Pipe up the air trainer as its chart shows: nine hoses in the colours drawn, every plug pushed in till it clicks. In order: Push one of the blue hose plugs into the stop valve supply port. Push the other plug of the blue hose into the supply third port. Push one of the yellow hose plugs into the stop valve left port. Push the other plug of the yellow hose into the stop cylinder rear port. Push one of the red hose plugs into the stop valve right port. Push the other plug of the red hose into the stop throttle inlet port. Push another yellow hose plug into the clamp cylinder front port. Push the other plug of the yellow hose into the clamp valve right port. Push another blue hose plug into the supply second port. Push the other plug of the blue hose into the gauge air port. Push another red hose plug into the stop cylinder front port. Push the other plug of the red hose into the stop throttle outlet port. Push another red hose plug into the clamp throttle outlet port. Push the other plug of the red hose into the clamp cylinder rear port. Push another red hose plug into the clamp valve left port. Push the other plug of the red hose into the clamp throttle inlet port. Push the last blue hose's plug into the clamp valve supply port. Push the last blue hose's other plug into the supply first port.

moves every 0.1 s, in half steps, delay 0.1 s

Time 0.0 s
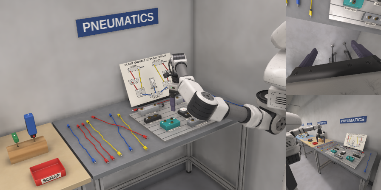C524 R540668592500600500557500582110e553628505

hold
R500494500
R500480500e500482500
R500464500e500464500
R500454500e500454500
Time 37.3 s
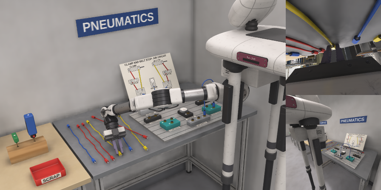C524 R462725579526570434593500537015e518650574

R500494500
R500486500
R500476500
R500474500
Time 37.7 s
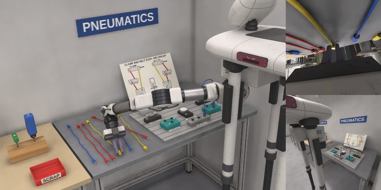C524 R462723579526570434593500537015e518648574

R500482500
hold
hold
hold
R493460511506498502500
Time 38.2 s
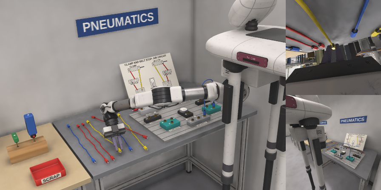C524 R462720579526570434593500537015e518646574

R486420521515498506500
R483400526526496511500
R481402532534496513500
R475400541543494518500
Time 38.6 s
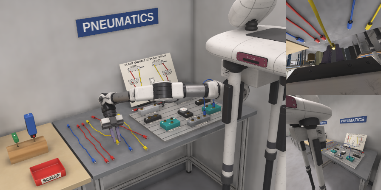C524 R460707583524578442592500538015e520638571

R471400548552492522500
R468400551557492526500
R467404553561492529500
R469410548563492529500
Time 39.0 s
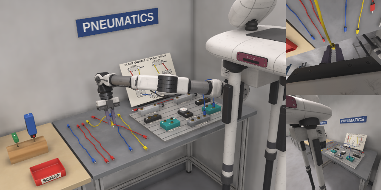C524 R453683594510597479590500543015e527625559

R473412540562492531500
R475416539558492530500
R474420543554492529500
R464428559547492525500e509518475
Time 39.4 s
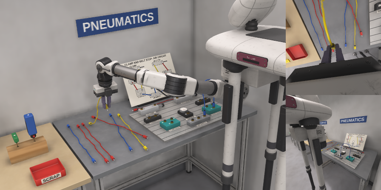C524 R447664603487597522587500549015e534624546

R453432574539494523500e490518506
R448436586529494516500
R448440587518496511500
R449448584509498506500
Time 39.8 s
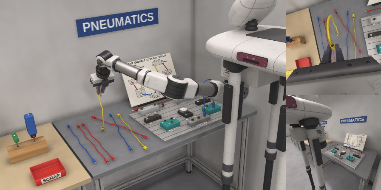C524 R439652616474586543585500552015e531626550

R455454577
R469458568
R488452555499502502500
R514436533499506502500
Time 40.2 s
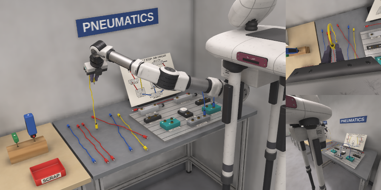C524 R430641632472584546585499553015e524622570

R538418514499508502500
R555418511500510500500
R564432517501512498500
R568462533500514500500
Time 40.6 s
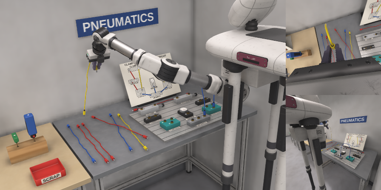C524 R437626637473584548588500548015e526614574

R572486548500516500500
R580498558501518498500
R588502567501520498500e500512484
R596502575500522500500e492520492
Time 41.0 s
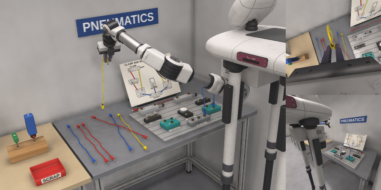C524 R454621648480584550593500536015e529612568

R601500581501524498500
R607500587501524498500
R613500590501526498500
R614500592502526501500
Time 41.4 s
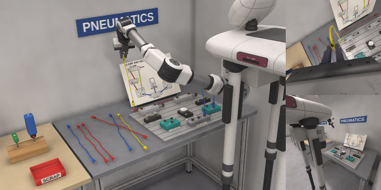C524 R473621664488584553597500522015e528613568

R614500594502526501500
R614500594501526498500
R614498594501526498500e490496560
R612500594500526500500
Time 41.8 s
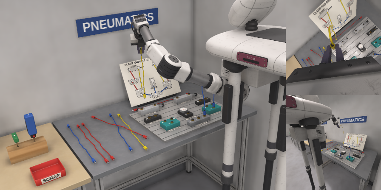C524 R500621686499584554600500501015e527611579

R612500594500526500500
R613500596500526500500
R612500598502526501500
R612500598502526499500
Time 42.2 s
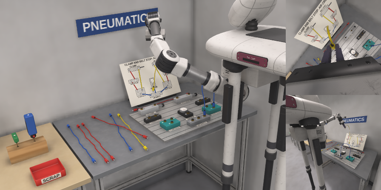C524 R521621704508584553599500485015e527609591

R611498598501526498500e514500601
R611498598500526500500e523502610
R611500598502526501500
R605500594502524501500
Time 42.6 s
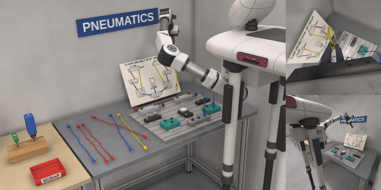C524 R544621725519584551594500466015e530608613

R599500588502522501500
R588500581502518501500
R580500573502516501500
R572502565500516500500
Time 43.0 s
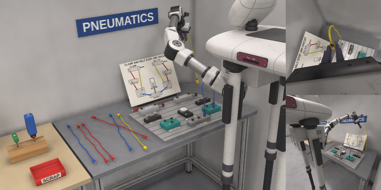C524 R566621744527584547587500451015e540608634

R563508558500514500500
R553526551502512501500
R544542543502510501500
R534552534500508500500
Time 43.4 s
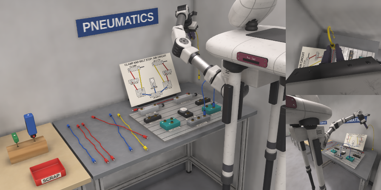C524 R581625758532584544580500441015e551612651

R526552526501506498500
R515534512
R505512503
hold
